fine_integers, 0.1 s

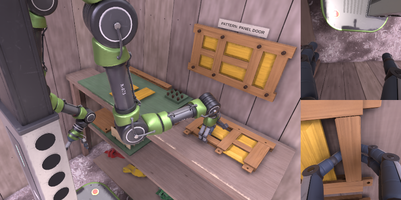R 515 -374 868, -3 0 -100, -100 0 3, 27, tips 0 -22 144, 12 22 146, -12 22 146. L 109 220 619, -17 0 -98, -98 0 17, 126, tips 0 75 145, 12 -74 147, -12 -74 147. Base. Camera -263 -681 1574, 63 56 -54, 69 -73 5
51499,-37419,86802,22002,-22098,-353,2688,0,-2176,14399,1152,2226,14606,-1152,2218,14608,10950,22037,61868,21298,-21312,-1894,12610,0,7518,14543,1152,-7408,14653,-1152,-7408,14653,0,0,0

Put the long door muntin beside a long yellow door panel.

51526,-37417,86719,22020,-22118,-308,2796,0,-2336,14399,1151,2385,14607,-1152,2373,14610,10955,22033,61872,21294,-21308,-1889,12610,0,7519,14542,1152,-7410,14652,-1151,-7410,14652,8,-16,-1
